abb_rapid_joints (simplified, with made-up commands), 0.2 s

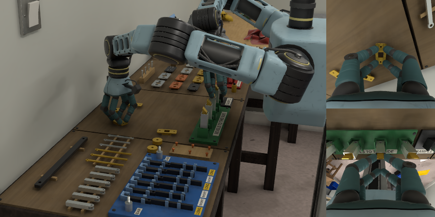R joints 115 32 -99 127 -57 81 0, 265 -55 98, -22 -1 -97, 1 -100 0, 11, tips 18 -14 131, 19 13 131, -19 6 129, -19 -7 129. L joints 108 11 -120 70 -64 73 109, 544 53 19, 0 0 -100, 52 86 0, 8, tips 19 13 129, 19 -12 129, -19 -12 129, -19 12 129. Torso joints 587. Base. Camera 90 1297 573, 23 -90 -37, -97 -26 2
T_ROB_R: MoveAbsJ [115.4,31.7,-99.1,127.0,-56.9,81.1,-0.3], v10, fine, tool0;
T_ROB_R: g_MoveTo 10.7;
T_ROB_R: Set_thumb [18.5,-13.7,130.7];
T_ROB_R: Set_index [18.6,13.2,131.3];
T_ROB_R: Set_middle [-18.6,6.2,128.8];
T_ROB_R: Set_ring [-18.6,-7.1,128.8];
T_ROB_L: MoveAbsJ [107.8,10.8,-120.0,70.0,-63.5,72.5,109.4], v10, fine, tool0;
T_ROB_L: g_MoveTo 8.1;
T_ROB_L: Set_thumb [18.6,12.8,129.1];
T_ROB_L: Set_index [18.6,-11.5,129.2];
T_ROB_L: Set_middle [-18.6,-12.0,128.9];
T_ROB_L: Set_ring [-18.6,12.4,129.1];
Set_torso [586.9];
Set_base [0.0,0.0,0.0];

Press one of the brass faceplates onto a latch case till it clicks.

T_ROB_R: MoveAbsJ [115.4,31.7,-99.1,126.9,-56.8,81.2,-0.4], v10, fine, tool0;
T_ROB_R: g_MoveTo 17.7;
T_ROB_R: Set_thumb [18.5,-18.1,130.7];
T_ROB_R: Set_index [18.6,18.2,131.3];
T_ROB_R: Set_middle [-18.6,12.3,129.3];
T_ROB_R: Set_ring [-18.6,-12.6,129.3];
T_ROB_L: MoveAbsJ [107.5,10.7,-120.2,69.8,-63.6,72.3,109.3], v10, fine, tool0;
T_ROB_L: g_MoveTo 0.0;
T_ROB_L: Set_thumb [18.6,6.8,127.1];
T_ROB_L: Set_index [18.6,0.0,124.1];
T_ROB_L: Set_middle [-18.6,-1.5,124.4];
T_ROB_L: Set_ring [-18.6,0.9,124.2];
